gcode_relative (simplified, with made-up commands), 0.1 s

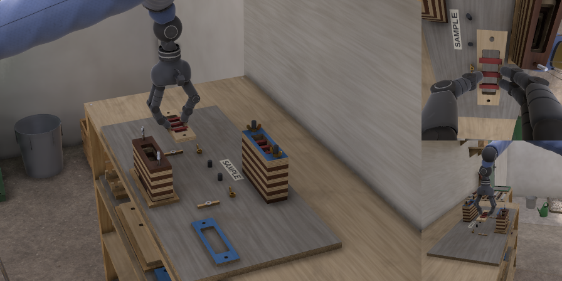R 712 -22 163, 2 1 -100, -100 2 -2, 34, tips 0 -30 176, 15 26 178, -15 26 178. Base. Camera 200 -1721 1025, 30 83 -47, 93 -36 -3

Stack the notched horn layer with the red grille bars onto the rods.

G91 G1 X-11.4 Y-17.6 Z7.7 A0.0 B0.0 C0.0 S18.9
